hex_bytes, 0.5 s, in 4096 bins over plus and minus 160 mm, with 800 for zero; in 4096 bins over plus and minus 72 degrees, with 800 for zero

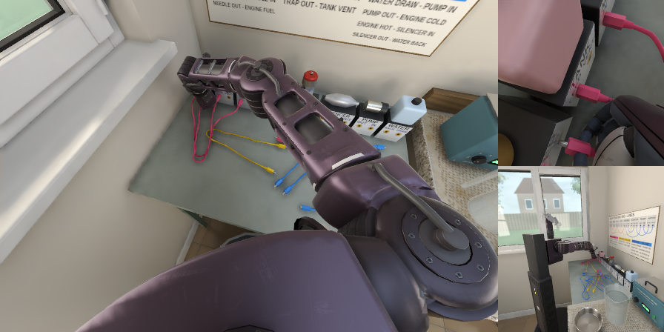R -177 489 560, -50 57 65, 61 77 -21, 1, tips 12 30 90, 16 49 91, 5 38 53, -8 36 46, -18 35 42. Base. Head -19 62. Camera 521, 0 88 47, 100 0 0

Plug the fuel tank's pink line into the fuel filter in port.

8A67EA8457E8808826FFF80681C7E48077E67D8800800800800800800800800800800800800800800
